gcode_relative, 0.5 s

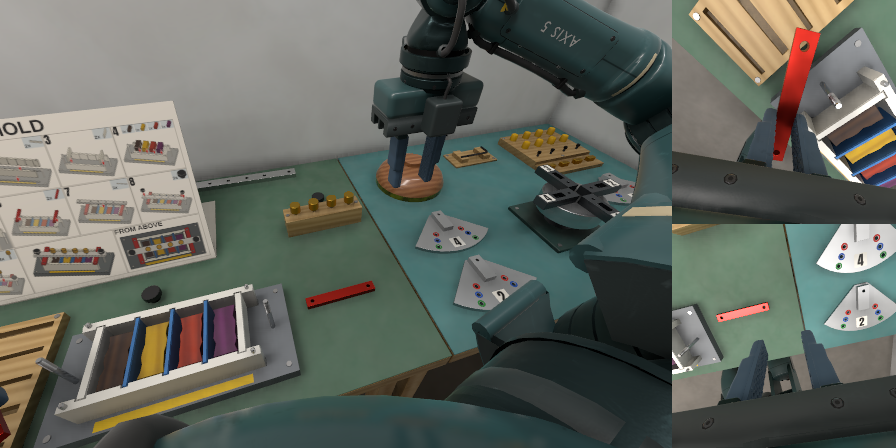R 328 -309 239, 0 -1 -100, -27 -96 1, 36. L 373 228 117, -1 -1 -100, 35 -94 0, 17. Base. Camera 99 -44 466, 61 -39 -69, -53 -85 0

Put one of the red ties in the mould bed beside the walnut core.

T2 G91 G1 X15.6 Y-54.2 Z8.1 A-0.3 B-0.4 C-31.5 S0.0
